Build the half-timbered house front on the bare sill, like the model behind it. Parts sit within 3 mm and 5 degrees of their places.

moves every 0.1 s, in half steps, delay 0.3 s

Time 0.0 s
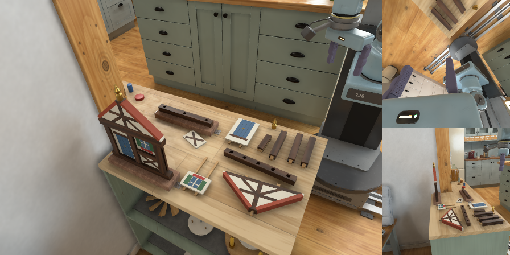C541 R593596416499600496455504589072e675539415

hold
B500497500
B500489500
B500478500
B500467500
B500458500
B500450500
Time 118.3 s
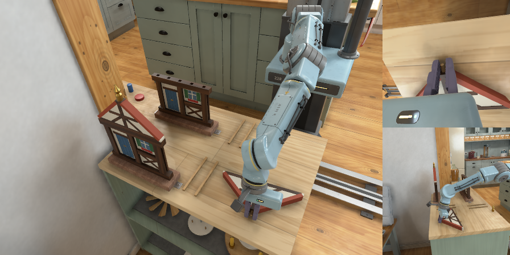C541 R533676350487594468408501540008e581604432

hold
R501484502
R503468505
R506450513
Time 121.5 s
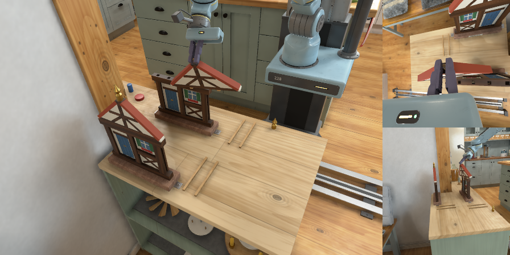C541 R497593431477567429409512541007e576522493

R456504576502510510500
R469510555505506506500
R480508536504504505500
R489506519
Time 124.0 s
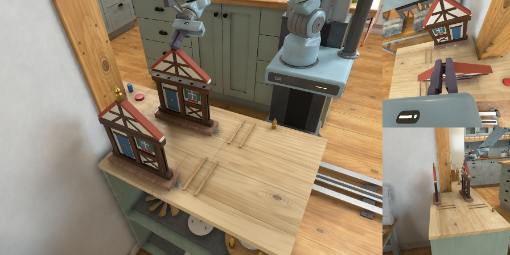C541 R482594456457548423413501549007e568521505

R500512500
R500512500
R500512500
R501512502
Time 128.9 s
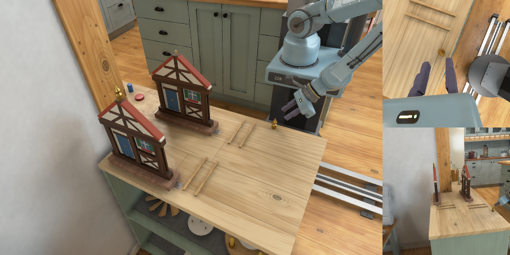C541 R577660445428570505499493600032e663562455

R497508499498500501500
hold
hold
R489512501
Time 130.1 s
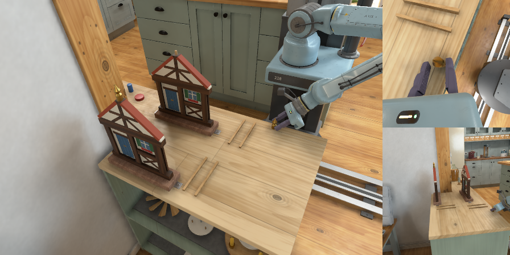C541 R569674445424565500500500600032e673592449

R500500500500500500468
hold
hold
hold
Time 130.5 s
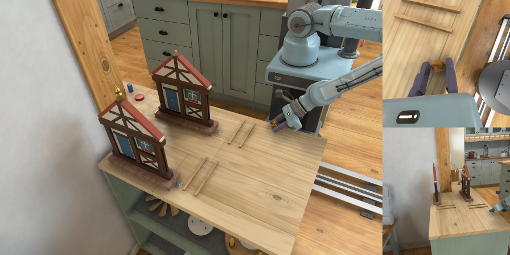C541 R568675445424565500500500600032e672595448

hold
hold
hold
hold
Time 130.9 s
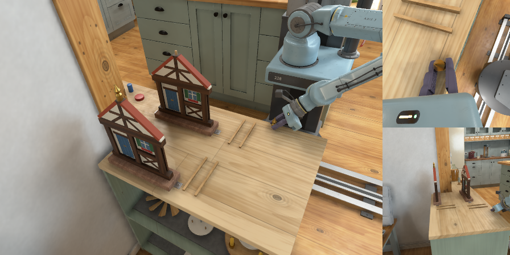C541 R568675445424565500500500600017e672594448

R498486501
R496470502
R484456503501500497500
R467444505502500495500
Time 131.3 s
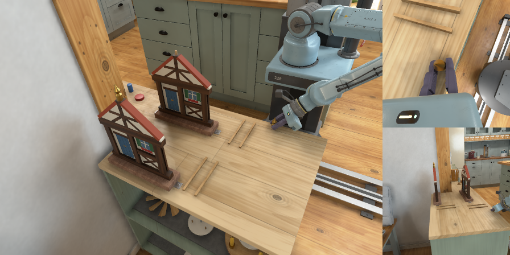C541 R567675445424565500500500600017e672594448

R454430506501502493500
R451420508499502494500
R446414508499500494500
R446412508499500494500
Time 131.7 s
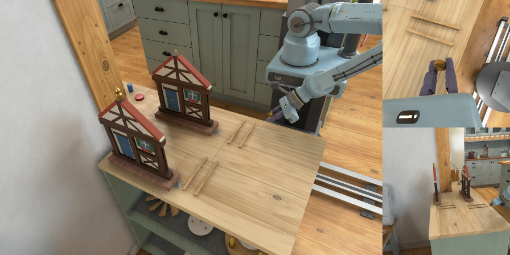C541 R563664446426567501500499600017e668585447

R444412509500500496500
R444412507
R442414508499498498500
R440416509
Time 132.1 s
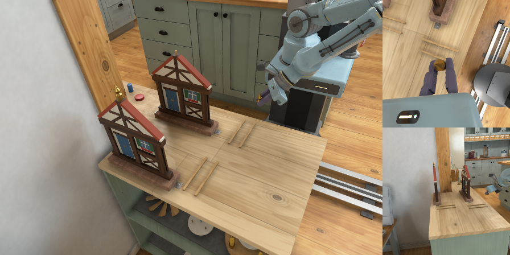C541 R551645448429571500501500600017e652561449

R438418510498500501500
R436420510499498503500
R433422512499498503500
R426426513497500504500
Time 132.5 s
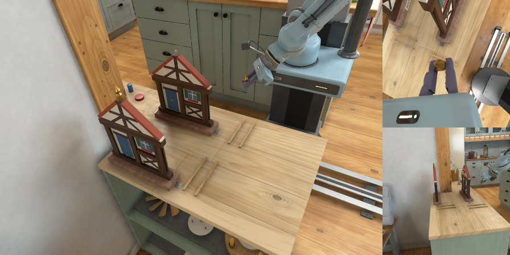C541 R538627449430571499500500600017e633536462

R422432513498500505500
R418436515
R415444516500498504500
R411450518500500504500
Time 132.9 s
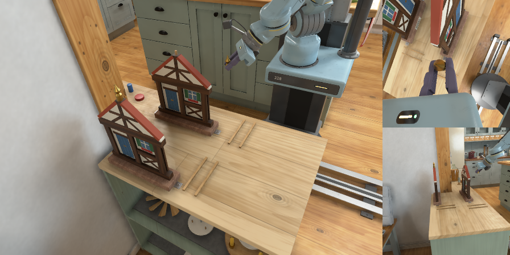C541 R523610452428570498499502600017e615521479

R408458517501500506500
R407464520501500506500
R414474519500502504500
R422482517502502504500
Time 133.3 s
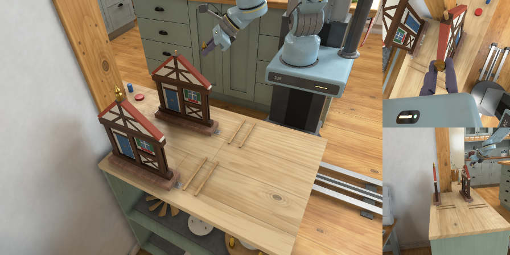C541 R504598456426567498499501600017e602518487

R442492512
R464500508501500502500
R482500504
R492500502
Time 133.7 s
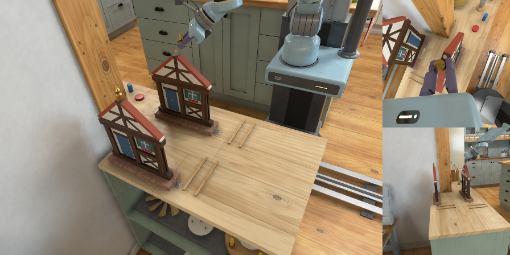C541 R486593460424565500500500600017e590519488

hold
hold
hold
R501502497
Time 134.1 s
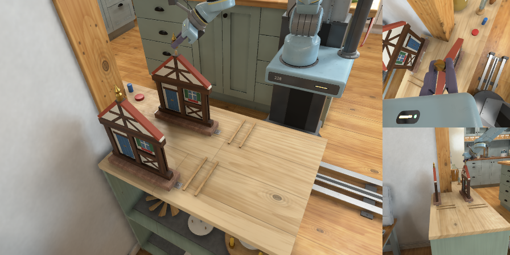C541 R482593460424565500500500600017e586520487

R501506497
R501508497501500502500
R500510500
R500512500
R501510502
R502508499
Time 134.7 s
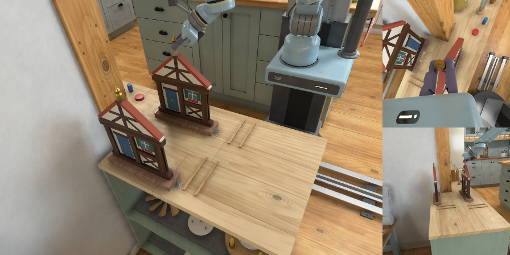C541 R482594460423564500500500600017e587521486

hold
R498502501
hold
R500500500
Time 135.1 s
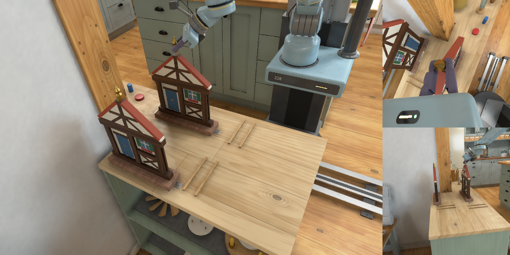C541 R482597460423564500500500600017e587522483

hold
hold
R500506500
R500512500
R500514500
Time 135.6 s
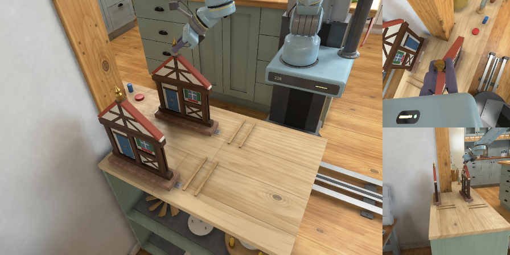C541 R482597460423564500500500600017e587522483

R500510500
R500506500
hold
hold
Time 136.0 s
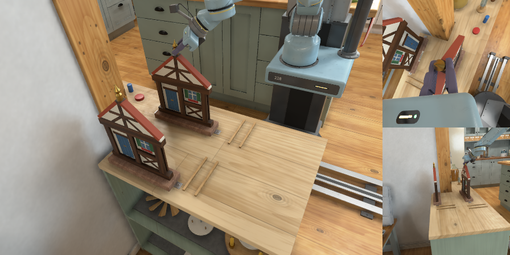C541 R482599460423564500500500600017e587523481

R500502500500500500512
hold
hold
hold
R501498502
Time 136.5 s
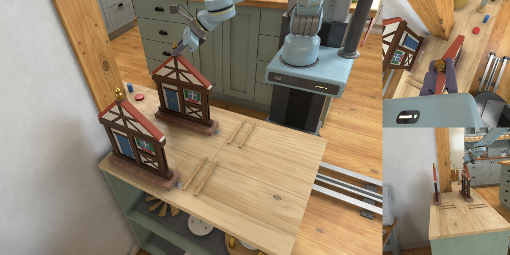C541 R482600460423564500500500600018e587524480

R502496504
R509492505
R517484503
R525474501
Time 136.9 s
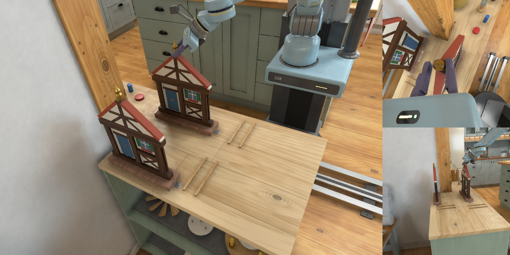C541 R482600460423564500500500600029e587524480

R530466503
R538456502
R545442501
R545436501
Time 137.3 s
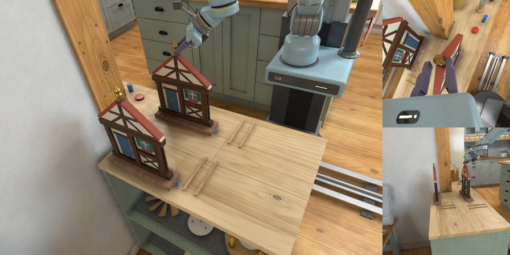C541 R485596461423564500500500600029e590521484

R544436499
R537446498
R528460498
R517476499
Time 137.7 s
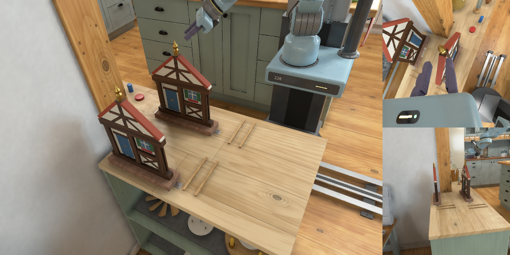C541 R495584461423564500499500600029e597515496

R507490501
hold
hold
hold
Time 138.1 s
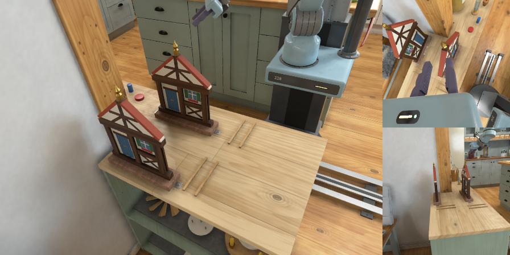C541 R501575461423564500499500600029e601511505

hold
hold
hold
hold
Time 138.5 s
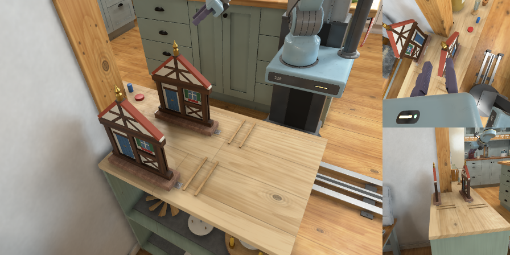C541 R501575461423564500500500600029e601511505

hold
hold
hold
hold
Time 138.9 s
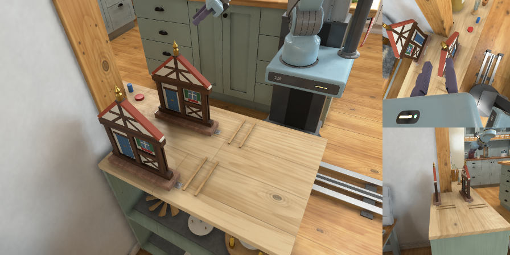C541 R501575461423564500500500600029e601511505

done
